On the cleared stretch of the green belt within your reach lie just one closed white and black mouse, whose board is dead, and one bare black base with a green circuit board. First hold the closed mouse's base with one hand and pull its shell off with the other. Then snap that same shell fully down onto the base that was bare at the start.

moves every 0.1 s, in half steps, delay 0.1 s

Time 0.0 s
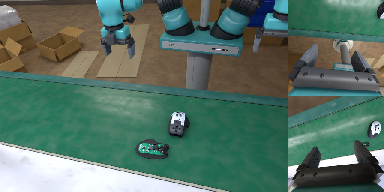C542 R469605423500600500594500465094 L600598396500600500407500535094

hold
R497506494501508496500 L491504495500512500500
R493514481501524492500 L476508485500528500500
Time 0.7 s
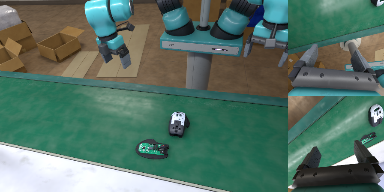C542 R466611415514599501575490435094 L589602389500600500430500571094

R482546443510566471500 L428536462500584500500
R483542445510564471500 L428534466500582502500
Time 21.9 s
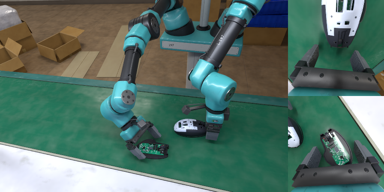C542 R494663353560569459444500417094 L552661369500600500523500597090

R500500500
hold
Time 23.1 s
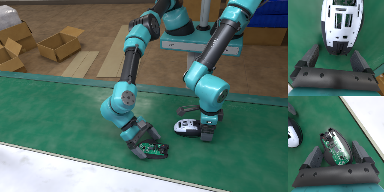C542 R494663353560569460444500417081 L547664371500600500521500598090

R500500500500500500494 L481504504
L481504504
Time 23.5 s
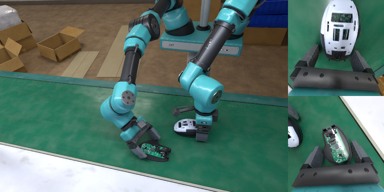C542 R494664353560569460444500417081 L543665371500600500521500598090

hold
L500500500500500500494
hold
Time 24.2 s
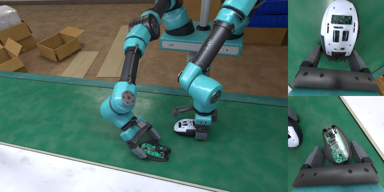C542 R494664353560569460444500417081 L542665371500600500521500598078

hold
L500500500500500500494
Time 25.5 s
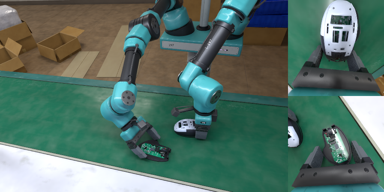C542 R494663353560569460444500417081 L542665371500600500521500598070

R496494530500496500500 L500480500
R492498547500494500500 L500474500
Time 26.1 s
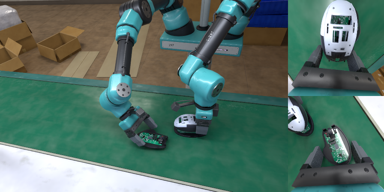C542 R492661366562569463449499414081 L542657371500600500521500598070

R495500538502494500500
R497508520 L500500500
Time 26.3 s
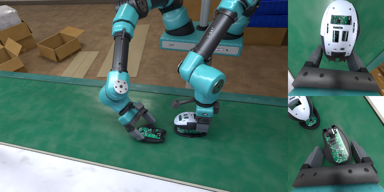C542 R491661372563569464451499413081 L543654371500600500521500598070

R499512506
R500512500
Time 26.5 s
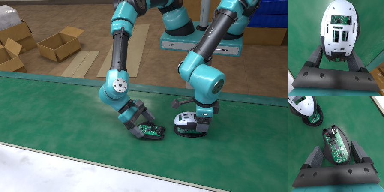C542 R491662375563570466452499412081 L543654371500600500521500598070

hold
hold
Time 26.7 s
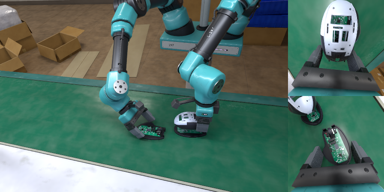C542 R491663375563570466453500412081 L543654371500600500521500598070

hold
R500498500500500500513
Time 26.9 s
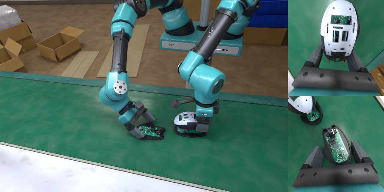C542 R491663375563570466453500412081 L543654371500600500521500598070

hold
hold
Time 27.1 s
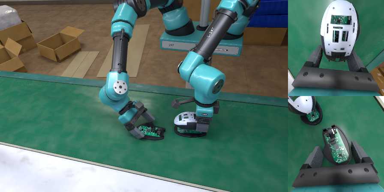C542 R491663375563570466453500412085 L543654371500600500521500598070

hold
hold
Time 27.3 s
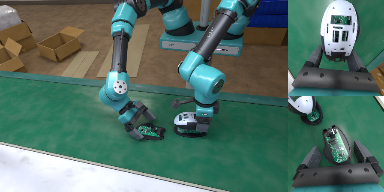C542 R491663375563570466453500412094 L543654371500600500521500598070

hold
R494486503
R480460511
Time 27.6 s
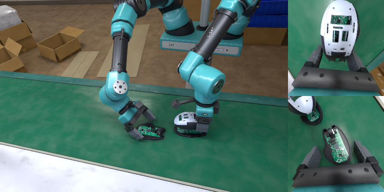C542 R491663375563570466453500412094 L543655371500600500521500598070

R470440516
R467436518
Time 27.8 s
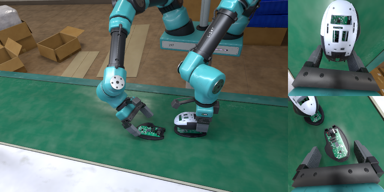C542 R488657377563570466452500412094 L542654371500600500521500598070

R454444528 L490500499500502500500
R425456544 L470500500498504500500
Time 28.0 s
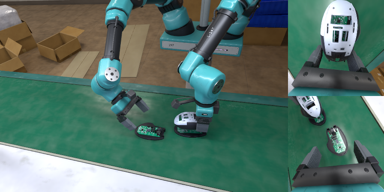C542 R484650379563570466453500412094 L542654371500600500521500598070

R406466556 L441500500498506500500
R401466561 L419500499500508500500
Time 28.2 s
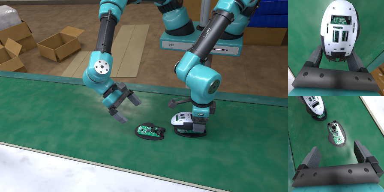C542 R475646384563570466452499412094 L538655371500600500523500597070

R403466561 L407500498500508500500
R403466561 L404500497500508500500
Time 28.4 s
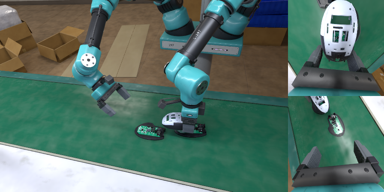C542 R464642391563570465452499412094 L528654371500600500526500596070

R401468561 L401500499500510500500
R403468559 L403500499500510500500
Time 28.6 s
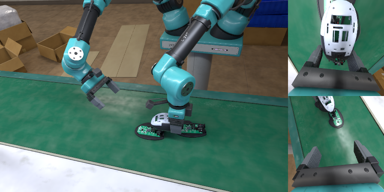C542 R453638398563570465452499412094 L517654371500600500530500596070

R425474548 L411500498500508500500
R465486523 L432502499500506500500
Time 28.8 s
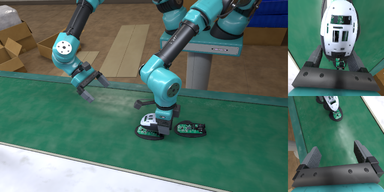C542 R443635404563570465452499412094 L507654371500600500533500594070

L462502499500504502500
L482500500
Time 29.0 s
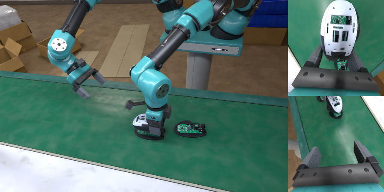C542 R441634406563569466453500412094 L501655371500600500535499594070

hold
hold
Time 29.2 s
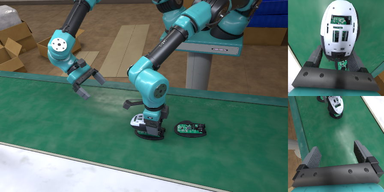C542 R441634406563570466453500412094 L499654371500600500536500593070

hold
L506508499
R500500500 L510516497
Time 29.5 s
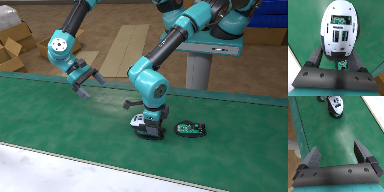C542 R441634406563570466453500412094 L499654371500600500536500593070

L512518498
L510518497
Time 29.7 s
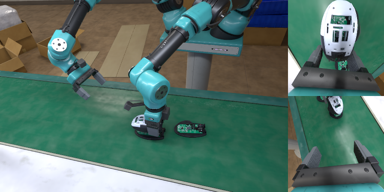C542 R441634406563570466453500412094 L501656371500600500535500594070

L506520497
L502522500
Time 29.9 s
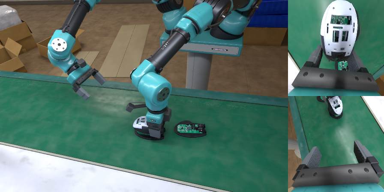C542 R441634406563570466453500412094 L502658370500600500535500593070

L500522500
L500518500
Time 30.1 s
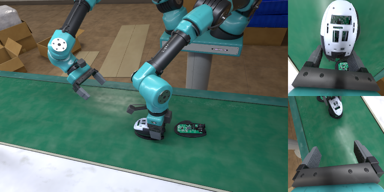C542 R441634406563570466453500412094 L502661370500600500536500593070

L500512500
hold
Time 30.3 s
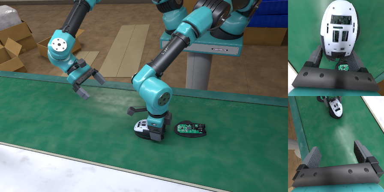C542 R441634406563570466453500412094 L502663370500600500536500593070

hold
hold
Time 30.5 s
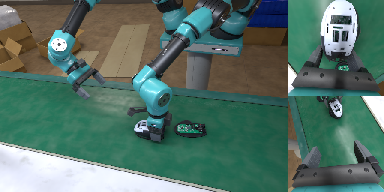C542 R441634406563570466453500412094 L502663370500600500535500593070

L500502500500500500490
L500504500
L500506500
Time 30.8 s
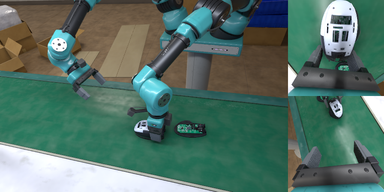C542 R441634406563570466453500412094 L502664370500600500536500593070

L500506500
L500508500
